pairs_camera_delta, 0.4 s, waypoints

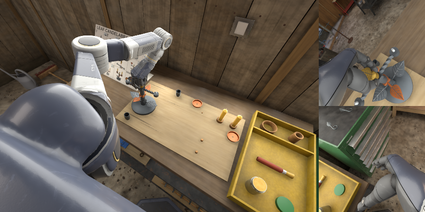R 475 420 288, -2 -9 100, 88 47 6, 96, tips 15 -12 123, 21 106 124, 4 106 125, -13 107 122, -28 104 102. L -93 -110 743, 0 62 78, 83 -43 34, 17, tips 15 -29 124, 24 -58 126, 6 -63 126, -10 -40 66, -21 -39 59. Base. Head 41 51. Camera 692, 0 -62 -78

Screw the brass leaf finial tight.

R: position x=+0 y=+0 z=+0 | L: position x=+0 y=+0 z=+0 rotation rx=-0.1 ry=+10.0 rz=+12.5 grip=-16 thumb thumb_x=+0 thumb_y=-9 thumb_z=-2 index index_x=-1 index_y=+3 index_z=-2 middle middle_x=+0 middle_y=+6 middle_z=-2 ring ring_x=+0 ring_y=+0 ring_z=-3 little little_x=+1 little_y=+0 little_z=-3 | base forward=+0 left=+0 turn_left=+0.0 | head pan=-0.1 tilt=+0.0
